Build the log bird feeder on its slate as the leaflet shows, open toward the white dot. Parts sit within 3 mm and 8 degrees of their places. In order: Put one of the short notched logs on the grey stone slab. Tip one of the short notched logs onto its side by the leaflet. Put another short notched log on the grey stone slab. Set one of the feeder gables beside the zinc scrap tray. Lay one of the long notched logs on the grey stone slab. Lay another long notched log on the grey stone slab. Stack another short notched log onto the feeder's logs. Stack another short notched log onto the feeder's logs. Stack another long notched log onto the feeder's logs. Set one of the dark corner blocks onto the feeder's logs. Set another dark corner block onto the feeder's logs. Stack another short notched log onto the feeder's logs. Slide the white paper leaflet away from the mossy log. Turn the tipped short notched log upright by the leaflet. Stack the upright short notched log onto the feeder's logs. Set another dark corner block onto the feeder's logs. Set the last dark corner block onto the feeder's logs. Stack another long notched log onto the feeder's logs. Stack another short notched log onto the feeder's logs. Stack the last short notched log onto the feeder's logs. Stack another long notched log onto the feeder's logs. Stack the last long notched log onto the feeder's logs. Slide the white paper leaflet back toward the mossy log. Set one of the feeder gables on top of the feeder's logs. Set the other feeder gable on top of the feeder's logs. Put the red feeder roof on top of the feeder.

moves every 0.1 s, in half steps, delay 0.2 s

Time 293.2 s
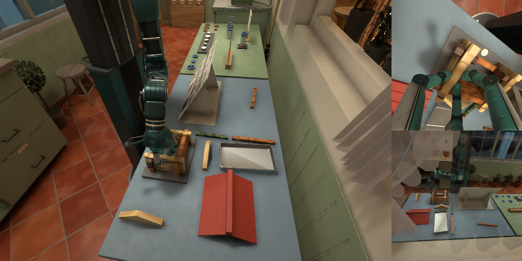C546 R466642356503599512517488598021t500478653i516509651m486508652e458596431

R505502496500498500500i500497500m500497499
R502500496500500500500i500497500m501497500
R497500497500504500500i500496499m501497500
Ri500496499m501497499
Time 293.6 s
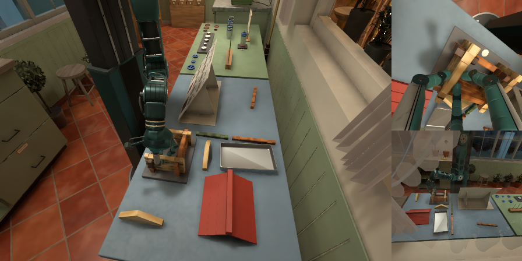C546 R466643356503599512516488598021t500478653i516509651m486508651e458596430

R500502500500498500500i500496499m501497499
R501504504i500497499m500497499
R501506507500500500500i500497499m500497499
R501504504i500497499m500497499
